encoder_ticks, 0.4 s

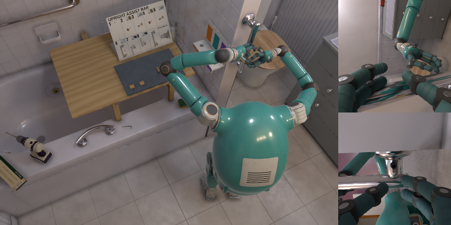R joints 75 58 -24 95 -29 73 -67, 471 -68 1017, -35 94 -1, 2 -1 -100, 18, tips 0 -18 146, 12 17 147, -12 17 147. L joints 125 72 -35 131 -90 62 -135, 396 -16 1185, 46 -80 -39, -19 34 -92, 21, tips 0 20 145, 12 -19 146, -12 -19 147. Torso joints 338. Base. Camera -680 500 2329, 52 -4 -85, -5 -100 2
2902,2707,1777,3124,1716,2880,1281,18,0,-18,146,12,17,147,-12,17,147,3468,2863,1650,3544,1029,2754,517,21,0,20,145,12,-19,146,-12,-19,147,338,0,0,2048

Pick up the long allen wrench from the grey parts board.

2888,2710,1786,3131,1724,2880,1277,18,0,-18,146,12,17,147,-12,17,146,3467,2863,1650,3543,1030,2754,516,22,0,20,145,12,-19,146,-12,-21,147,338,0,0,2048
